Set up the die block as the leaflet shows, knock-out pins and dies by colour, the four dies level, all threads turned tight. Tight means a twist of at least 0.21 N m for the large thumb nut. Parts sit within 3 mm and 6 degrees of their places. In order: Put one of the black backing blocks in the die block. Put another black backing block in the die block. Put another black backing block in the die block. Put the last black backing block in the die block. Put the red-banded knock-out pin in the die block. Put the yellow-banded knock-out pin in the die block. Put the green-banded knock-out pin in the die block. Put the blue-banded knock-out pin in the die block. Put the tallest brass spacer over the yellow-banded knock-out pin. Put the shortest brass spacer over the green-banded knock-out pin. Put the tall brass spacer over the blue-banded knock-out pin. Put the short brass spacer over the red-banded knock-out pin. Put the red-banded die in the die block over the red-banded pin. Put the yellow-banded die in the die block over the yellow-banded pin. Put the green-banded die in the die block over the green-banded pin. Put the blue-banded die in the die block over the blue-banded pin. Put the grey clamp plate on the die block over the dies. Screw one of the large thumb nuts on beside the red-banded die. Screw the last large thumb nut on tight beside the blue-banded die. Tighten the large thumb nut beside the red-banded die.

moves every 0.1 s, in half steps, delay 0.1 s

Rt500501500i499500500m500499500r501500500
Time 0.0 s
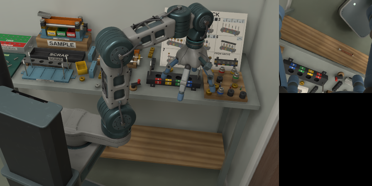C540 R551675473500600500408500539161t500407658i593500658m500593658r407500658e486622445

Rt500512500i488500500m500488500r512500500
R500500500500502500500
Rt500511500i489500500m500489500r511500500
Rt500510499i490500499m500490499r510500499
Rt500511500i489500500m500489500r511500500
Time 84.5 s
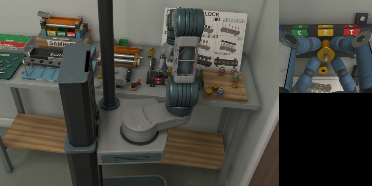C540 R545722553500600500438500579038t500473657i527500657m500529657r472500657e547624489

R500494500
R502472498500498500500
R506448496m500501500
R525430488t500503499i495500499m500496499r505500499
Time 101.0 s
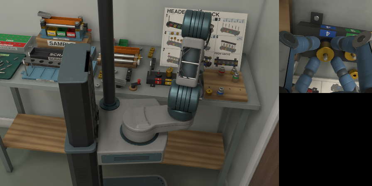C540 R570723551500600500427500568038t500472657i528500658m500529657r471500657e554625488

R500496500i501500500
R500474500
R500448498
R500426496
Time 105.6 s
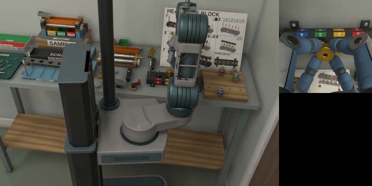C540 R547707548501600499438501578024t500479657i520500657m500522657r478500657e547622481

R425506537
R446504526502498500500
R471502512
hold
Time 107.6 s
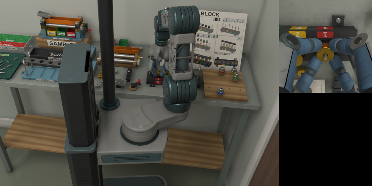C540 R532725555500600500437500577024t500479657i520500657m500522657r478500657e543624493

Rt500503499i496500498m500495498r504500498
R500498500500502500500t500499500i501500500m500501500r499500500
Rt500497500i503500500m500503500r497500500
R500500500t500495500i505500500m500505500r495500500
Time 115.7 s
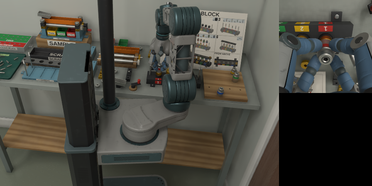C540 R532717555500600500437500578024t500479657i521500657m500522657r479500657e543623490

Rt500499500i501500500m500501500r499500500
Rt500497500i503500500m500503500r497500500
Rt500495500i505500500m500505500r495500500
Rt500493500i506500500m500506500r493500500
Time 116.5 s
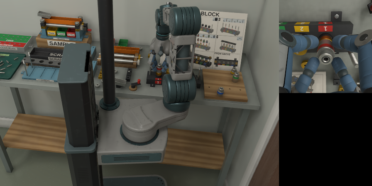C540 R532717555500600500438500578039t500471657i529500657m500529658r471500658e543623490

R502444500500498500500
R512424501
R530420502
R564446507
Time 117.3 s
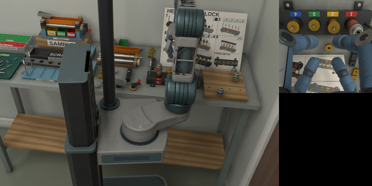C540 R556700558499600500437499578039t500471657i529500657m500529658r471500658e548623488

R603522512
R603524512e538516527
R603524514
R603524512
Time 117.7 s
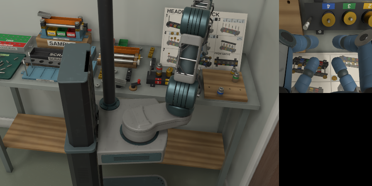C540 R578705561499600500438500578039t500471657i529500657m500529658r471500658e556626495

R601524513
R601524513
R603524514
R603524514
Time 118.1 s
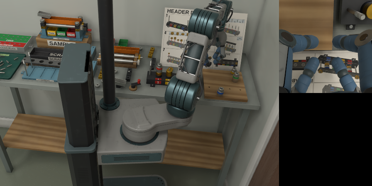C540 R601710564499600500438500578039t500471657i529500657m500529658r471500658e566632503

R601524513
R599524513
R593522513
R576518510502502498500
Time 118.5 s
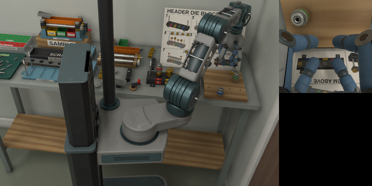C540 R622715567499600500438500578039t500471657i529500657m500529658r471500658e578642511

R556514508
R530506506
R508502505500500498500
hold
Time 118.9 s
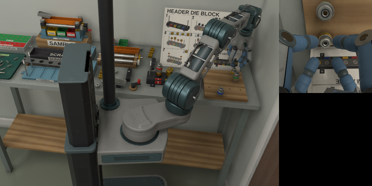C540 R630717568500600500438500579039t500471657i529500657m500529658r471500658e582647514

hold
R500516500
R500534500
R500548498
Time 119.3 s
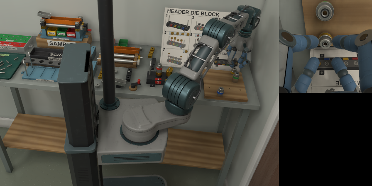C540 R629721568500600500438500579039t500471657i529500657m500529658r471500658e582648515

R498550498t500504500i495500500m500495500r506500499
R498542500
R500532500m500495500r506500500
Rt500504500i495500500m500495500r504500500
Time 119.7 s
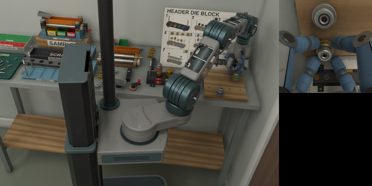C540 R629730568500600500438500579031t500475657i525500657m500525658r476500657e583650515

R500504500t500504500i495500500m500495500r501500500
Rt500504500m500495500r499500500
R500500500t500499500i499500499m500498499r502500499
Rt500504498i493500496m500492496r510500496
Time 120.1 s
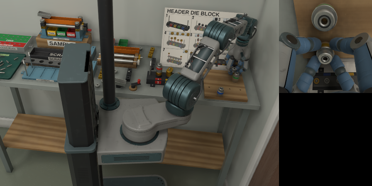C540 R629730568500600500438500579027t500477658i522500658m500522658r476500658e583650515

Rt500509496i486500493m500485492r516500493
R500496500t500512494i482500491m500481490r518500491
R500470500t500509496i485500494m500485493r514500494
R500438500t500507497i489500495m500488494r511500495
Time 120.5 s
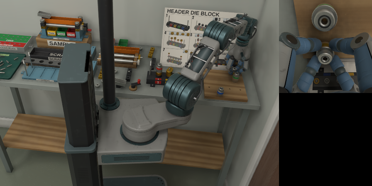C540 R629728568500600500438500579024t500478656i521500657m500521657r478500657e583649515

R498412498
R490404497i488500494m500487494r512500495
R454422495t500508496i486500493m500485493r514500494
R419448488t500510496i484500492m500483492r516500493
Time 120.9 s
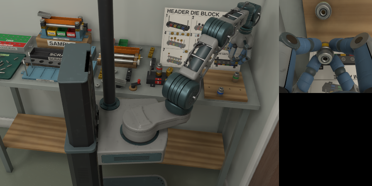C540 R625710568500600500438500579024t500478657i521500657m500521657r478500657e578643512

R397468482t500510495i483500492m500483491r517500492
R393480482
R393488482
R393490482
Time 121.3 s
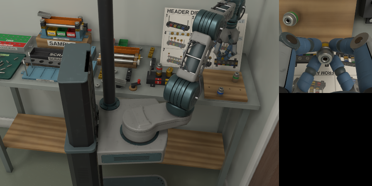C540 R603705564501600501438500579024t500478656i521500657m500521657r478500657e565631502

R393490482498498502500
R391490482
R391492484
R391492482
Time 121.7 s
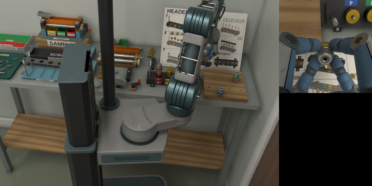C540 R580703560501600500438500578024t500478656i521500657m500521657r478500657e555625493

R391494482
R391496484
R395500484
R401504485500498500500
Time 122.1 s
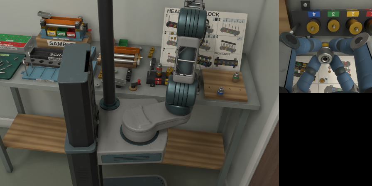C540 R557702556501600500438500578024t500478656i521500657m500521657r478500657e548623485

R421514488
R446518492
R474514496
hold
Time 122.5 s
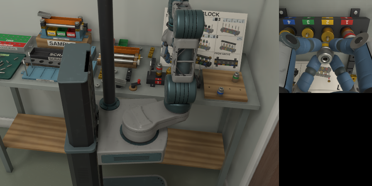C540 R545705554501600500437501578024t500478656i521500657m500521657r478500657e546622484

hold
R502498500500500502500
hold
Ri483499492m501483492r517499492
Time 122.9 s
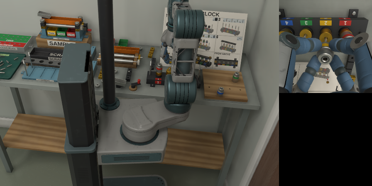C540 R545705554500600500437500578024t500478656i521500657m500521657r478500657e546622484

R500502500i483499492m501483492r517499492
R498510500i483499492m501483492r517499492
R498520500i483499492m501483492r517499492
R500526500i483499492m501483492r517499492
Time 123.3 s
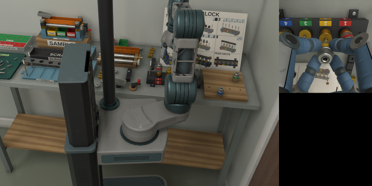C540 R544708554500600500437500578024t500478656i521500657m500521657r479500657e546622484

R500528500i483499492m501483492r517499492
R500530500i483499492m502483492r517499492
R500530500i483499492m502483491r517499492
R500524500i483499492m502483491r517499492
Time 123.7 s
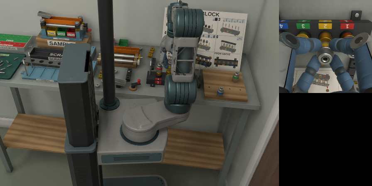C540 R545714554500600500437500578024t500478656i521500657m500521657r479500657e546623487

R500518500i483499492m502483491r517499492
R500510498i483499492m502483492r517499492
Ri483499492m502483492r517499492
Ri483499492m502483492r517499492
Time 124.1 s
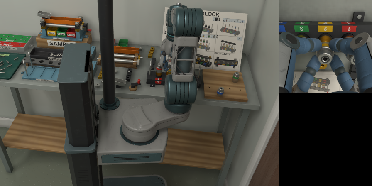C540 R545717554500600500437500578024t500478656i521500657m500521657r479500657e546623488

Ri483499491m502483491r517499491
R500500500t500507497i487499494m501487494r513499494
R500500500500502500500t500503499i496500498m501496498r504500498
Rt500499500i501500500m500501500r499500500
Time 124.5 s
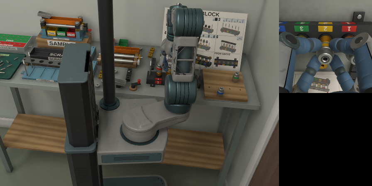C540 R545717554500600500437500578024t500478656i521500657m500521657r478500657e546623488

Rt500497500i503500500m500503500r497500500
Rt500495500i505500500m500505500r495500500
Rm500504500
Rt500498500i504500500m500505500r496500500
R500496500t500499500
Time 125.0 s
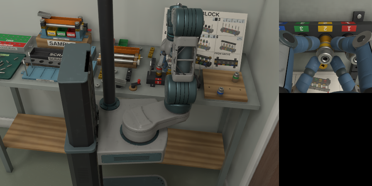C540 R545717554500600500438500578034t500473657i526500657m500526657r473500657e546623488

R500472500i502500500
R502446500500498500500t500499501r499500500
R514424503t500499501
R533418510
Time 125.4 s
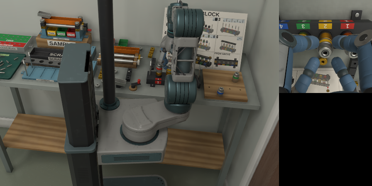C540 R545709554500600500437500578038t500472657i528500657m500529657r472500657e546622484

R561436518e515504509
R584464524
R596494525
R598512525
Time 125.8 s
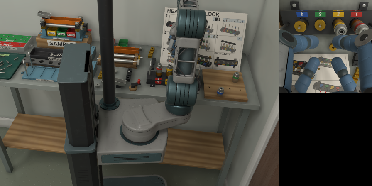C540 R559697558500600500437500578038t500471658i529500657m500529657r471500657e550624488

R601520519500502498500
R603524512
R602526503
R602524497
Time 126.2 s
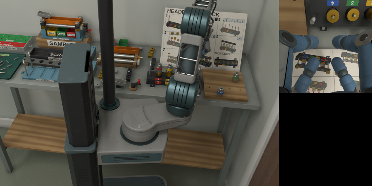C540 R581702562500600500437500578038t500471658i529500657m500529657r471500657e557627496

R603524489
R601524483
R600524479500502500500
R598522475
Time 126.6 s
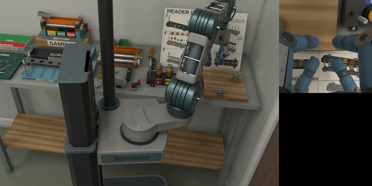C540 R603707560500600500438500578038t500471658i529500657m500529657r471500657e567632500

R594522473
R588520472
R570518475
R549512484
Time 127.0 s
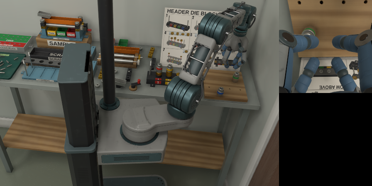C540 R623711554499600499438500578038t500471658i529500657m500529657r471500657e577637501

R525506492
hold
R500500500
hold
